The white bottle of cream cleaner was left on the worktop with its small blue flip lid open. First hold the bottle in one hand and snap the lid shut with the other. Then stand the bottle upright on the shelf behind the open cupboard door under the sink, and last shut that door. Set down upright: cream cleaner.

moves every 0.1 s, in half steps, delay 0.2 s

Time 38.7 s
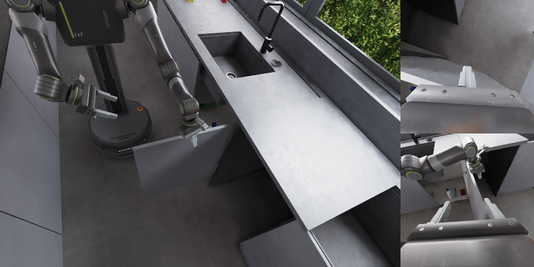C554 R440655385582554520523501403080e363673420 L524707381522593471420500440000e484665465

L482500542500496500500
L480500550
L477500558500496500500
L476500565500494500500
L479500572503494501500
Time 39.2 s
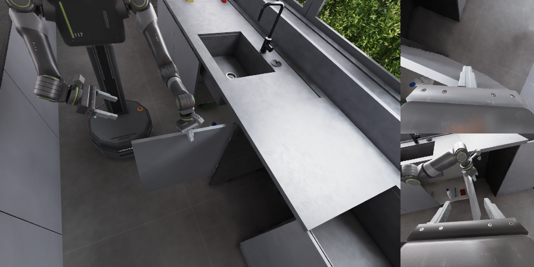C554 R440655385582554520523502403080e363672420 L520709391522593471421500438000e483675474

L483500575503494501500
L488498577500494500500
L492498579500494500500
L497500581501490502500
L501500580501488502500
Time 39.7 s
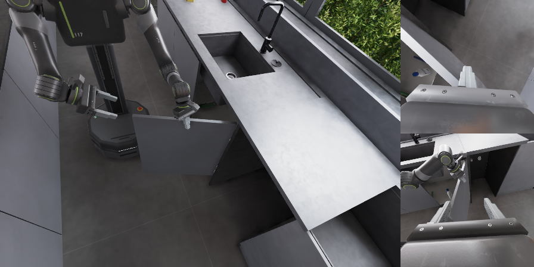C554 R440655385582554520523502403080e363672420 L515709411524593473425500434000e483685491

L506500577500484500500
L507500574500478500500
L511500573500476500500
L512500570500474500500
L514502566500474500500
